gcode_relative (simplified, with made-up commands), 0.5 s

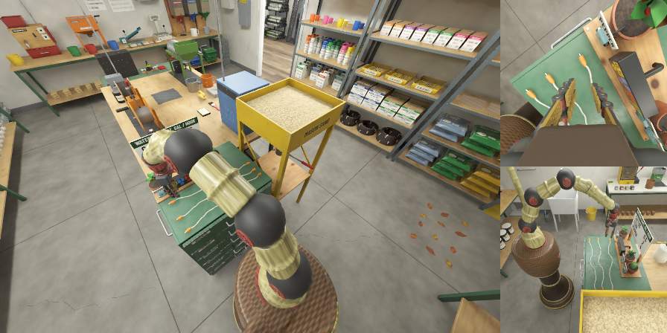R 686 144 112, -1 -1 -100, 87 -50 -1, 34. Base. Camera 41 144 906, 50 -42 -76, -63 -77 1

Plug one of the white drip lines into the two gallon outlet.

G91 G1 X19.5 Y17.0 Z-16.2 A0.2 B0.0 C19.0 S34.2
